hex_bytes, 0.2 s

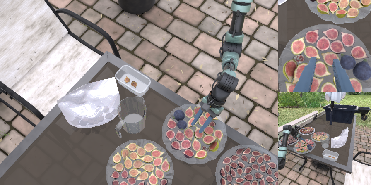R 176 1335 554, -38 86 -34, -66 1 75, 32. Camera 1442, -4 88 47, 100 5 0

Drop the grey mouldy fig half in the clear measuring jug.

7716018637C16D48589A0
